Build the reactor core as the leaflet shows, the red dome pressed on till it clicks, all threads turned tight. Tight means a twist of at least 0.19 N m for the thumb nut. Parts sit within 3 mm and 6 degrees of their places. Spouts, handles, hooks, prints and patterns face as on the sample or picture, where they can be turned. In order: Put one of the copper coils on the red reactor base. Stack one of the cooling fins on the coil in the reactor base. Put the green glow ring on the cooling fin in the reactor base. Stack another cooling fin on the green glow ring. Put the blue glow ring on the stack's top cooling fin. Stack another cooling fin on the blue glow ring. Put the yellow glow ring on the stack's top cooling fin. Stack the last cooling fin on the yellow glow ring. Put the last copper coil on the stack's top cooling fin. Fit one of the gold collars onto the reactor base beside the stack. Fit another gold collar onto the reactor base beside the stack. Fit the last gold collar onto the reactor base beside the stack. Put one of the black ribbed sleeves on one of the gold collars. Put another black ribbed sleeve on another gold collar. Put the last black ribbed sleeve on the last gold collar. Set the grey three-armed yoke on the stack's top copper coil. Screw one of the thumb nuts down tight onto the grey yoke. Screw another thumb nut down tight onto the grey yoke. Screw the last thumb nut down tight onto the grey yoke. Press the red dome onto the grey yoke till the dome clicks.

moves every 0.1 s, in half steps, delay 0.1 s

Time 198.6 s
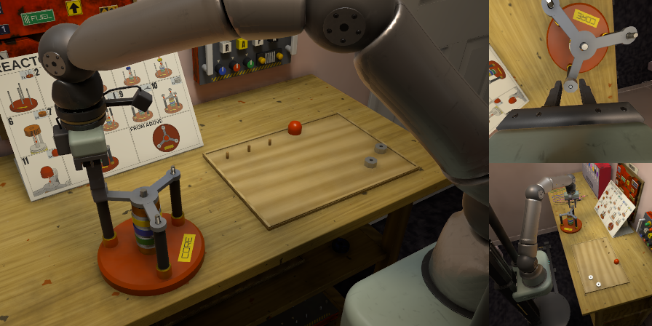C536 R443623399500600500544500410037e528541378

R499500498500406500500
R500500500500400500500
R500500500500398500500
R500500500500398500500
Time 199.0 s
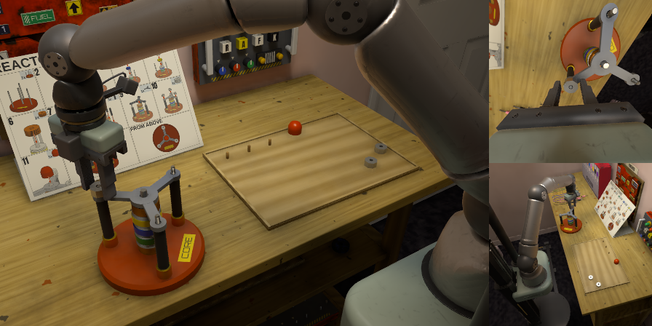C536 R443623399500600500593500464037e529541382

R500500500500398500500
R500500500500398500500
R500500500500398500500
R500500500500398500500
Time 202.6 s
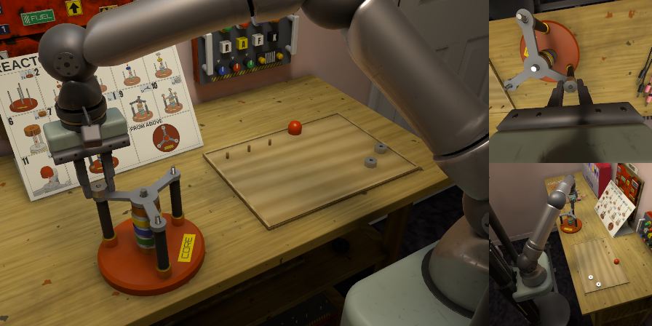C536 R443623398500600500408500462025e531546409

R500500500500556500500
R500500500500542500500
R500500500500528500500
R500500500500522500500
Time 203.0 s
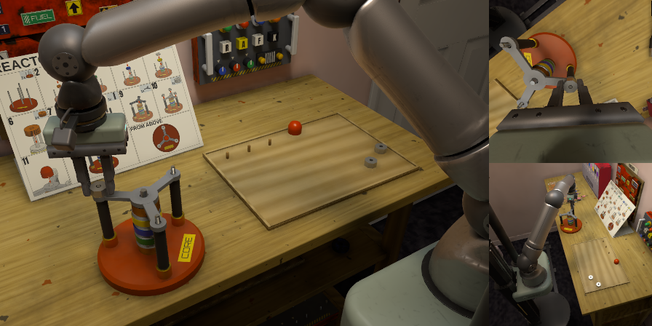C536 R443623398500600500400500494025e531545406

R500500500500520500500
R500500500500518500500
R500500500500522500500
R500500500500536500500
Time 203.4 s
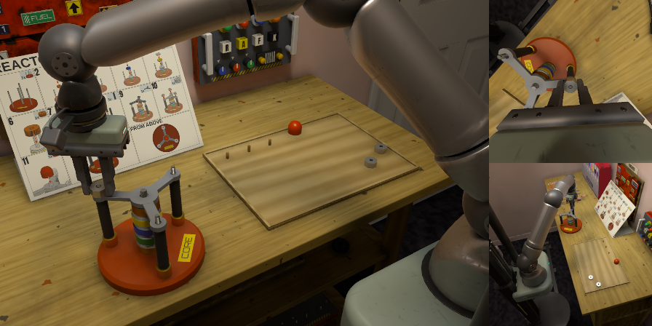C536 R443623398500600500401500510025e531545405

R500500500500552500500
R500500500500558500500
R500500500500558500500
R500500500500560500500
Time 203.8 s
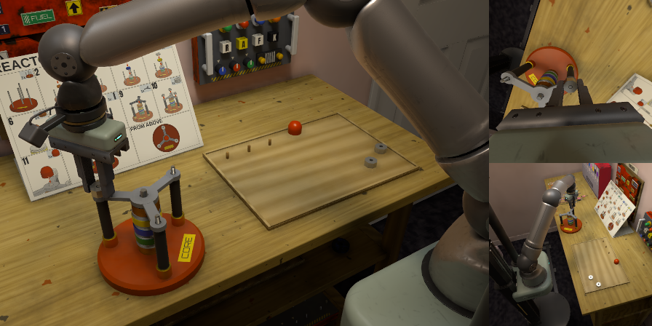C536 R443623398500600500413500550025e531543402

R500500500500558500500
R500500500500542500500
R500500500500526500500
R500500500500520500500
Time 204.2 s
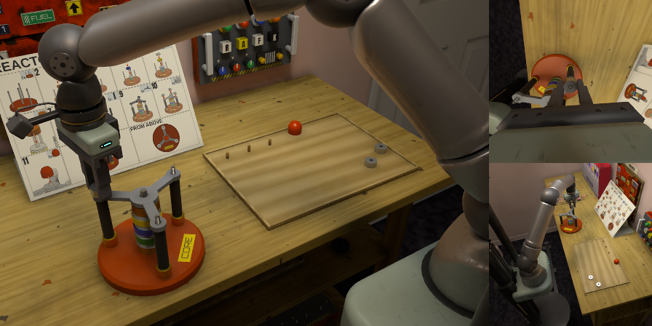C536 R443623398500600500435500576025e531543400

R500500500500520500500
R500500500500520500500
R500500500500522500500
R500500500500536500500
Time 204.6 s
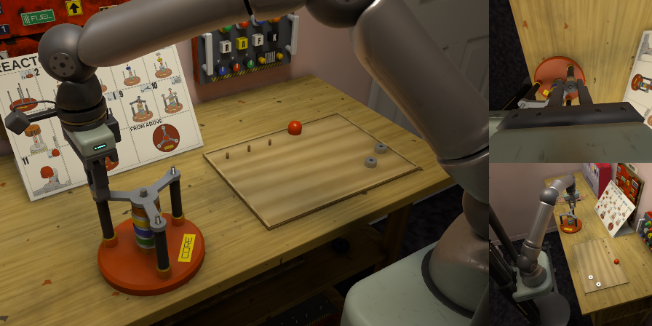C536 R443623398500600500448500585025e531542399

R500500500500552500500
R500500500500558500500
R500500500500560500500
R500500500500560500500
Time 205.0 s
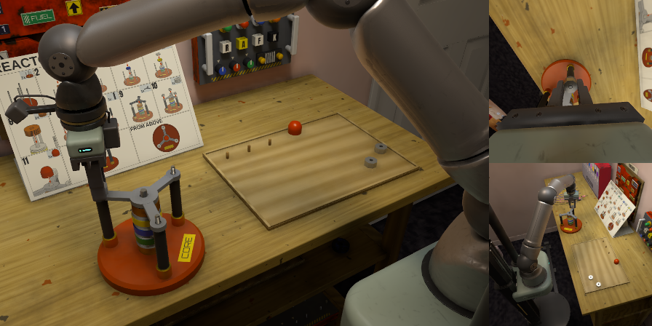C536 R443623398500600500488500599025e531542396

R500500500500556500500
R500500500500542500500
R500500500500526500500
R500500500500520500500
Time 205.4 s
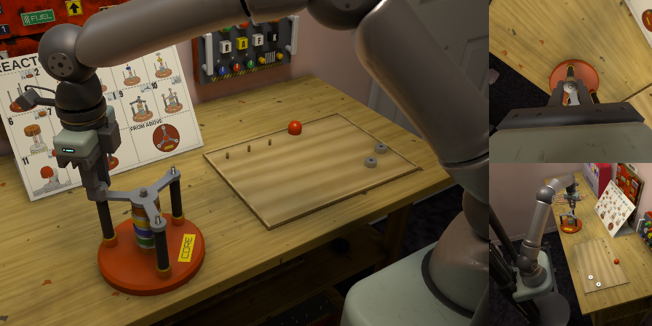C536 R443624398500600500521500598025e530541394

R500500500500520500500
R500500500500520500500
R500500500500522500500
R500500500500536500500
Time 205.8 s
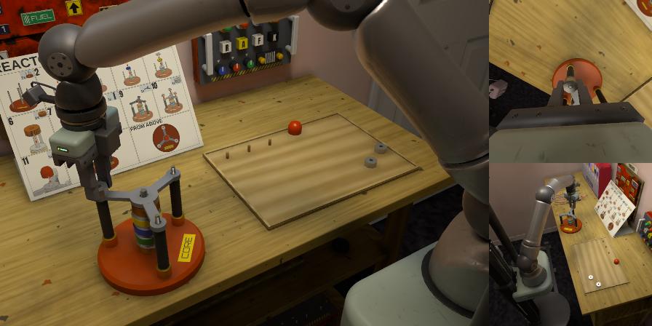C536 R443624398500600500536500593025e530541393

R500500500500548500500
R500500500500542500500
R500500500500528500500
R500500500500520500500
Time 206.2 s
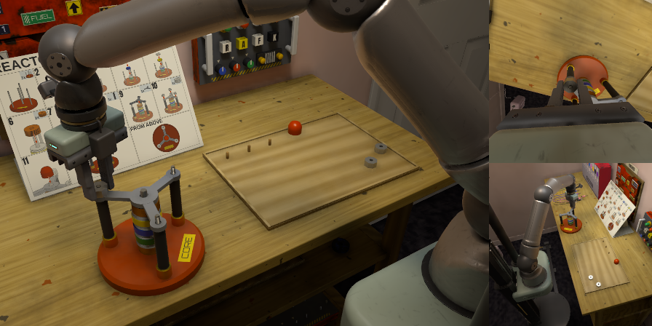C536 R443624398500600500562500578025e530541391

R500500500500518500500
R500500500500520500500
R500500500500524500500
R500500500500536500500
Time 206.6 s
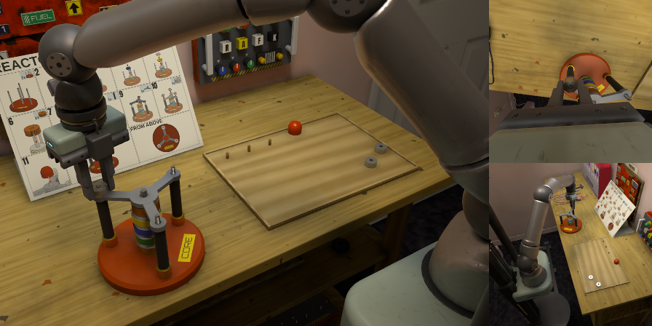C536 R443624398500600500574500567025e530541390

R500500500500550500500
R500500500500558500500
R500500500500560500500
R500500500500560500500
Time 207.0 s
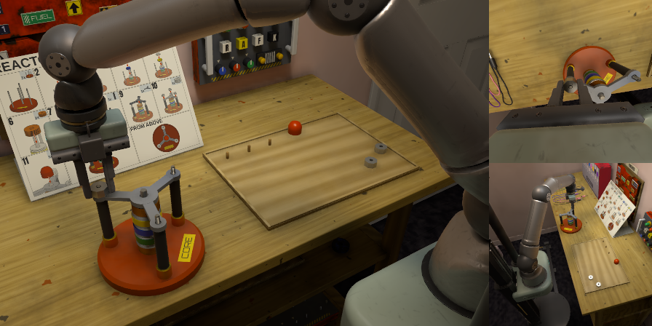C536 R443624398500600500595500531025e530541387

R500500500500558500500
R500500500500558500500
R500500500500560500500
R500498500500560500500
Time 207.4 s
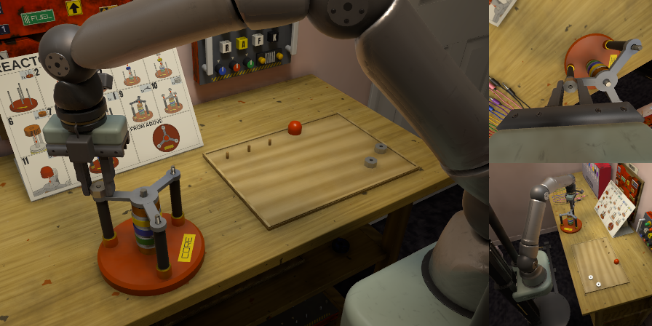C536 R443624398500600500599500485025e529541384

R500498500500560500500
R500498500500558500500
R500498500500558500500
R500498500500560500500
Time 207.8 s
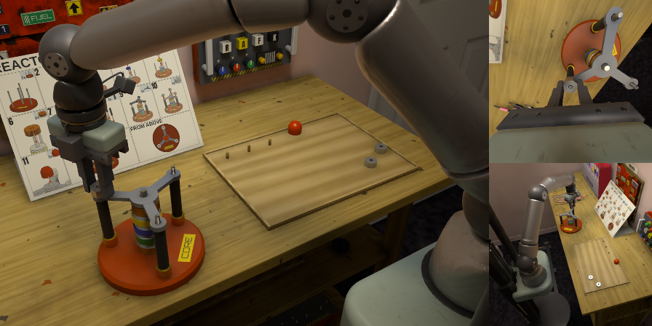C536 R443624398500600500582500443025e529541381

R500498500500560500500
R500498500500560500500
R500498500500554500500
R500498500500534500500
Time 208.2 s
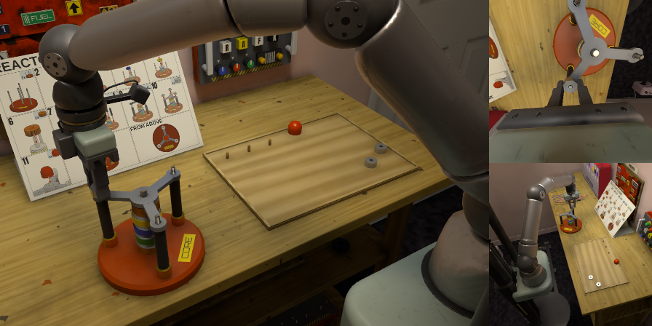C536 R443624398500600500550500413025e528541378

hold
hold
hold
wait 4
R500496500500474500512
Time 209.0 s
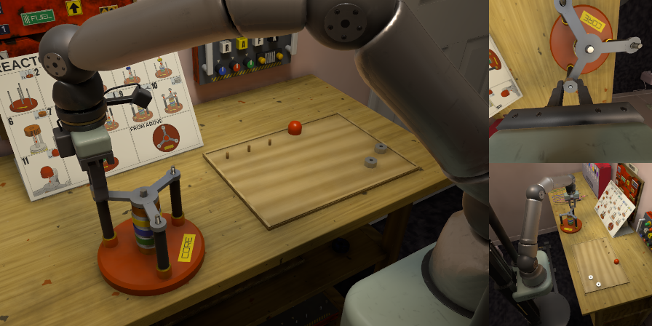C536 R443624398500600500545500411025e528541378

R500496500500444500500
R500498500500422500500
R500502500500406500500
R500500500500400500500
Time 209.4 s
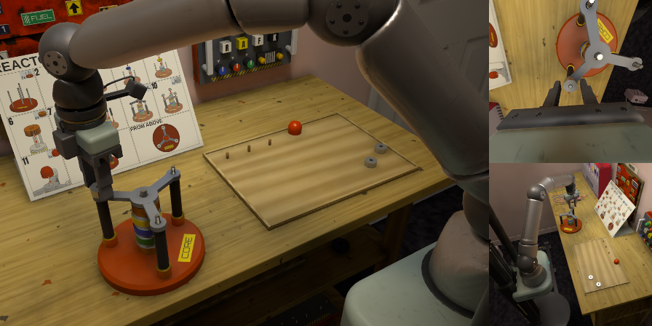C536 R443623398500600500580500440037e529541382

R500500500500398500500
R500500500500398500500
R501500502500398500500
R503500501500398500500
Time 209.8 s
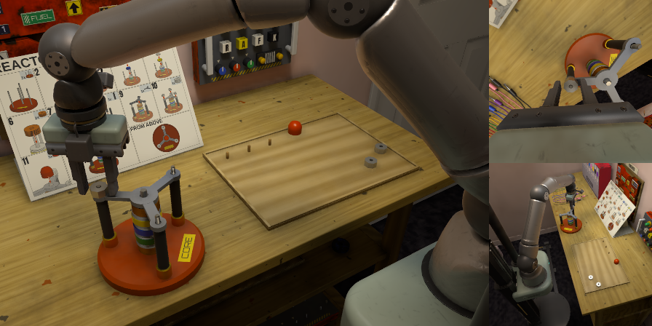C536 R443623398500600500599500515037e530541387

R500502500500398500500
R499500498500398500500
R500500500502398499500
R500500500502398499500
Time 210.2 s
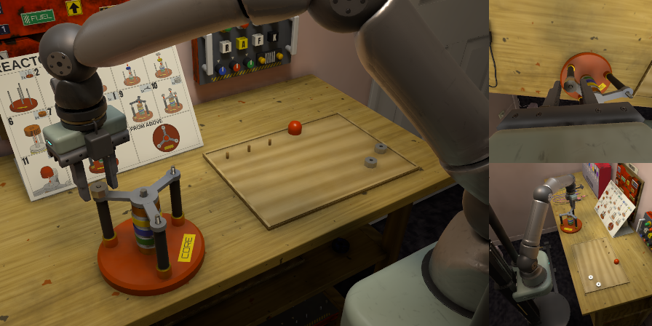C536 R443623398500600500559500581037e530541392

R500500500500398500500
R500500500500398500500
R500500500500398500500
R500502500499398498500
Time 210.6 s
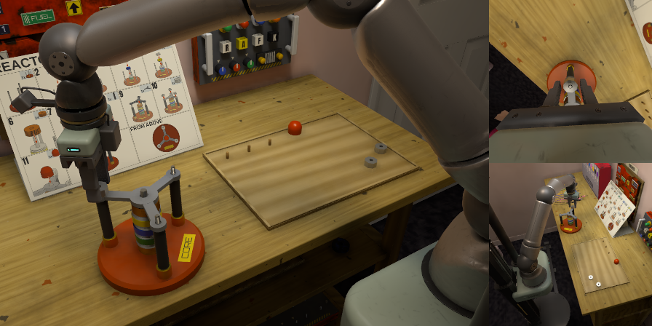C536 R443623398500600500485500599037e531542397

R501502502500398500500
R500500500500398500500
R500498500500398500500
R500500500500398500500
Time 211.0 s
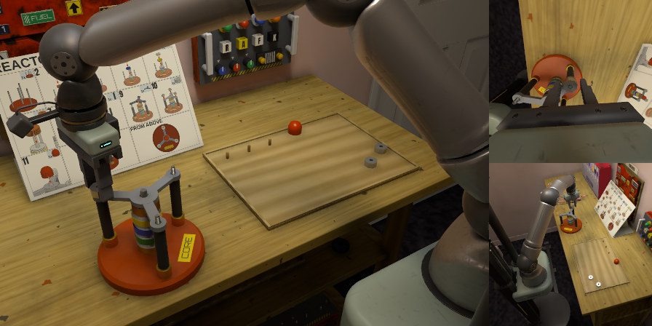C536 R443623398500600500419500559037e531543402

R500500500500398500500
R499500498500398500500
R500500500500400500500
R500500500500412500500
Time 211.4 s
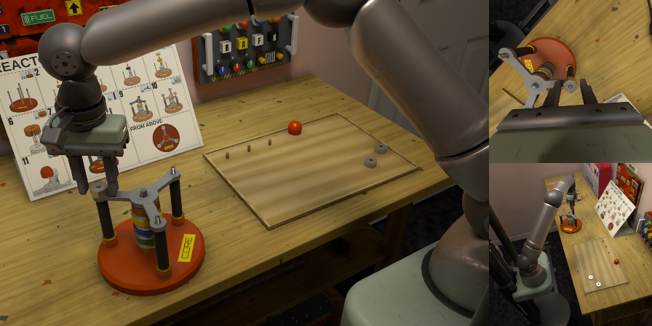C536 R443623398500600500401500485037e531546407

R500500500500428500500
R500500500500458500500
hold
hold
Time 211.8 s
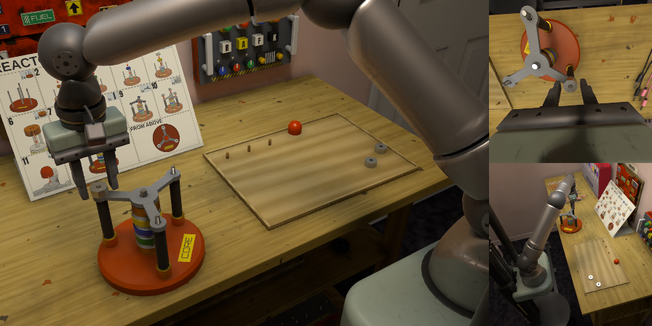C536 R443623399500600500417500444037e531547410

hold
hold
hold
R500502500
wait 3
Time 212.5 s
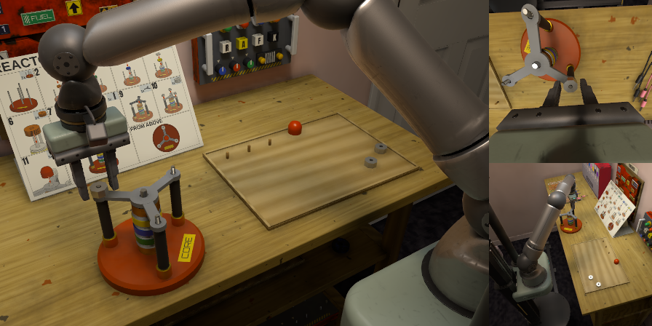C536 R443623399500600500417500445037e531547410

R500500500500524500463
R500500500500550500500
R499500498500560500500
R500500500500560500500
